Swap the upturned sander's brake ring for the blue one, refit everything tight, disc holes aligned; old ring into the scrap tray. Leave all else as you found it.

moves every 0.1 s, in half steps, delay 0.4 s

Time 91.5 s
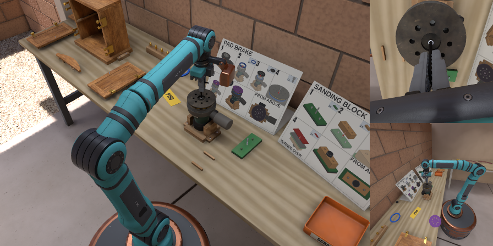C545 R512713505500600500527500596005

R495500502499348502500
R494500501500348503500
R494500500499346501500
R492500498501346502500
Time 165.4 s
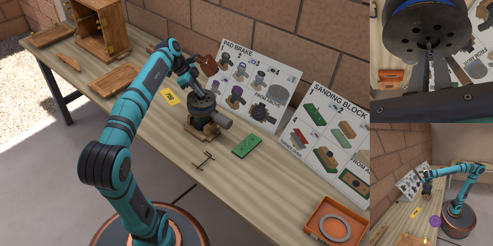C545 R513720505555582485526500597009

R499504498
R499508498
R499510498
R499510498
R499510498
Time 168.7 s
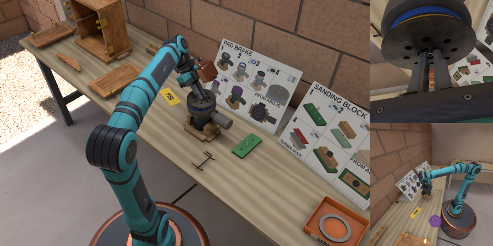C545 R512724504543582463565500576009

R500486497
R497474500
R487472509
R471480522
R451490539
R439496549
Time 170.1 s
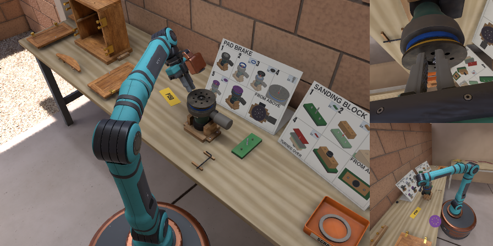C545 R501720514543582463565500576013

R499484464510516502500
R495478430518532503500
R493478399524546503500
R490480375530560505500
R489480360533568505503
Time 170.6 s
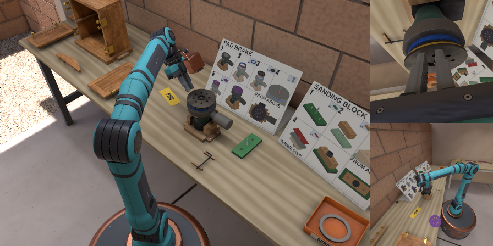C545 R500720514542583463566500575013

R488480355534572506500
R489484354535574505500
R496508362533576505500
R507540377532578505500
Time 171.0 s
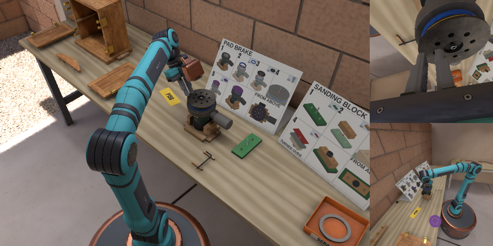C545 R499717499532588465582492557013

R520580402528576505500
R530608425526572503504
R537624443524568502500
R540632449524568502500
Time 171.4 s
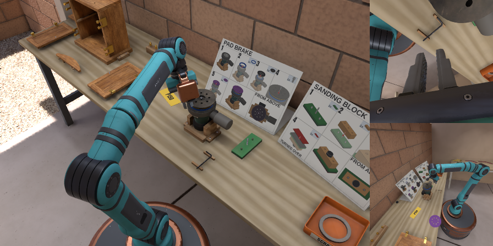C545 R498716477517595473598488518016

R542632452525568502500
R541632452525570501500
R540626455522568500500
R538618459520564499500
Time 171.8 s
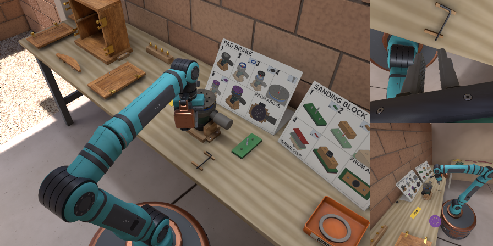C545 R503732465506598483597491478020

R528602469513548499500
R517586480510530500500
R508556488504514499500
R503530494
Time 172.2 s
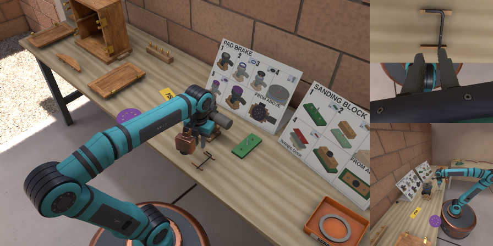C545 R509753458500600495582497443020

hold
hold
hold
R500506503
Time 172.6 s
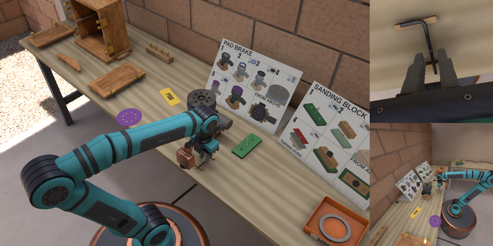C545 R512766455500600500571500430020

R500514506
R500522506500498500500
R499524504
R499520501
R500514500
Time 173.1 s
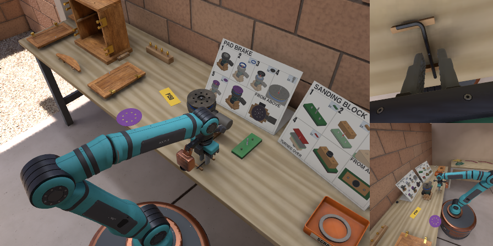C545 R512767455500600500571500430020

hold
hold
R499500499
R499498499500500500480
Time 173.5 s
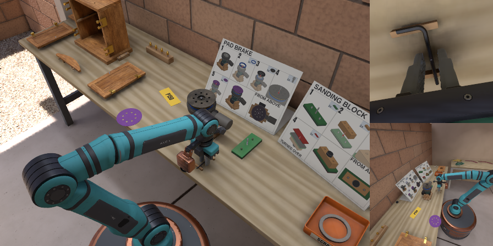C545 R512771456500600500572500430020

hold
hold
hold
hold
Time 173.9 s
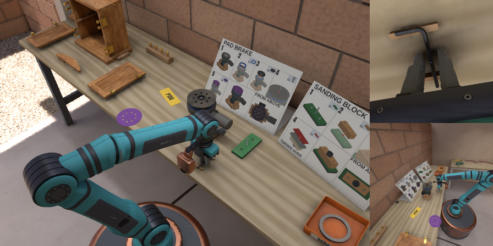C545 R512771456500600500572500430020

hold
R499474499500496500500
R500450497500490497500
R501438499496472493500
R503444497492452488500
R506450498485432484500
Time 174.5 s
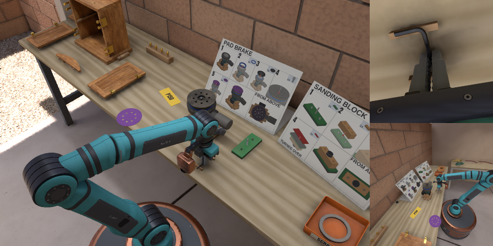C545 R512771456500600500572500430005

R508452497483418481500
R507450496477410479500
R507448497476408478500
R508450497474406479500
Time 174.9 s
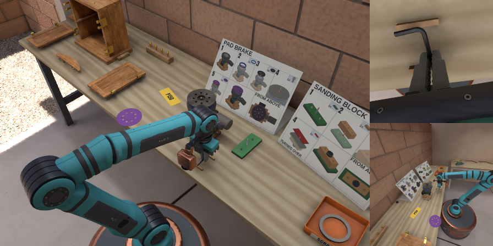C545 R513763456504600498582496442005

R508448498471406479500
R508448498469408480500
R508446499465408479500
R509446498463410480500
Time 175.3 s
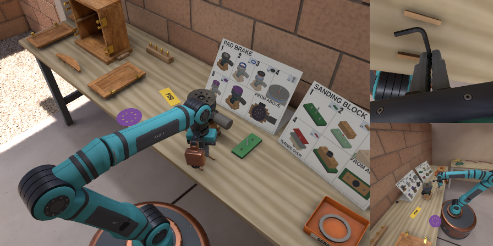C545 R514756455517598491598482487005

R509446499462410482500
R509446500460412481500
R509446501457412481500
R508444500454414479500
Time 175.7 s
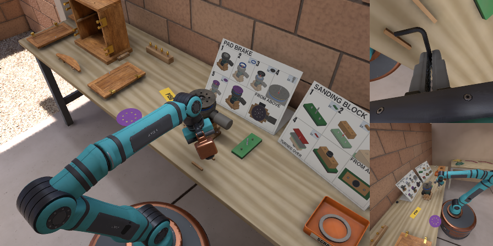C545 R515748455533594487588474539005

R507442499451416478500
R507442500449418478500
R508442503448418478500
R508442504444420476500
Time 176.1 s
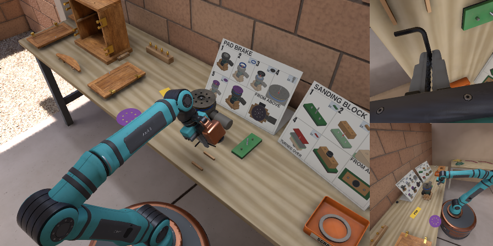C545 R516740455548587487557480580005

R509440502442422475500
R507442505439426474500
R506446510438428471500
R504454523437430471500
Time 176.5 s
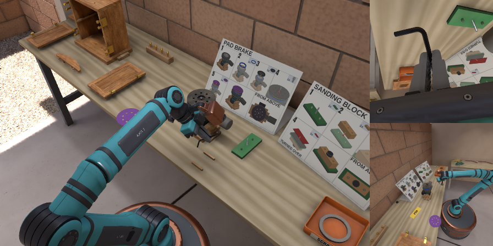C545 R518731455563577490515501599005

R503466537435432469500
R500474550432436468500
R499480558429438466500
R496482563428440465500
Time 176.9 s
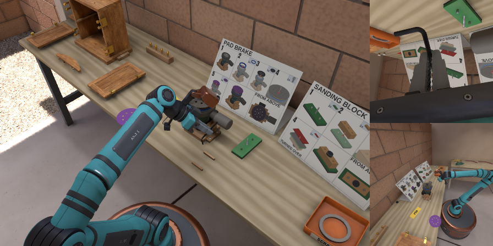C545 R519722456577564495478534591005

R495482562427442463500
R494484562426444463500
R494484563425446461500
R495484562425448461500
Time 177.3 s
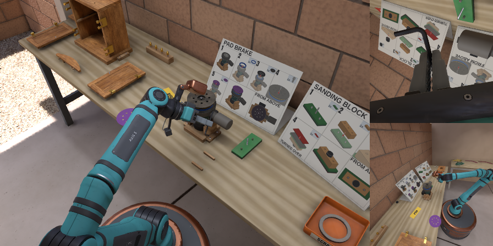C545 R519718463587549503460568561005

R494484561423450459500
R493484560423454458500
R490482561423456457500
R491484562423456454500
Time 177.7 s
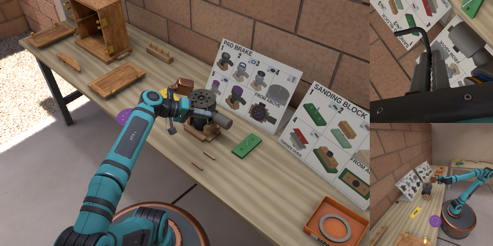C545 R518715473593534513464592516005

R491484562423458453500
R491486560424458451500
R489484560423460449500
R490486559423462447500
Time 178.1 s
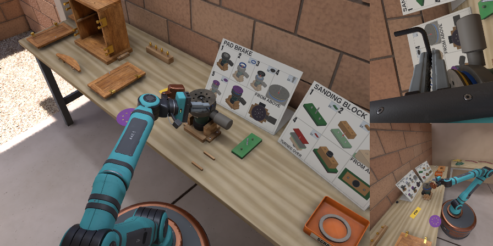C545 R517713482594521526487594470005

R489486559423464445500
R489488560427466444500
R487488558429468444500
R488490553435470448500
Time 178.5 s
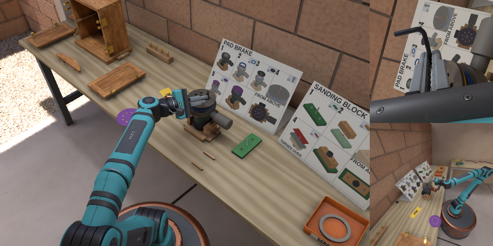C545 R516711492591510540520573435005

R490492545444474453500
R493502533456480464500
R493510524471486475500
R496512512
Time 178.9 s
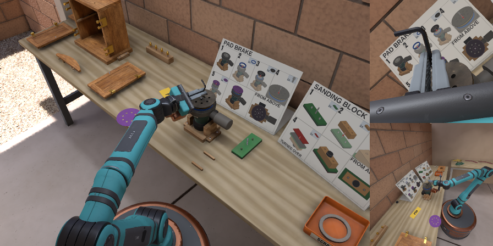C545 R514709501584503554550532420005

R498508506
hold
hold
hold
